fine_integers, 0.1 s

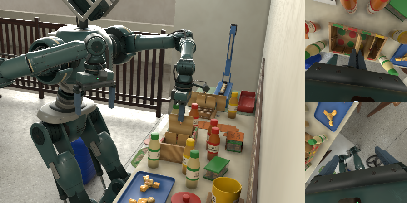R 359 -311 259, -1 -1 -100, -35 -94 1, 110. L 495 46 141, -1 1 -100, 28 -96 -1, 3. Base. Camera 1101 -1166 703, -49 80 -35, 84 54 5
35858,-31137,25932,30836,-5546,-62,11000,49470,4644,14144,-31018,-4405,130,310,0,0,0

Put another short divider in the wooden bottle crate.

35855,-31120,25943,30836,-5543,-64,11000,49464,4633,11729,-31027,-4397,109,10,1,0,0
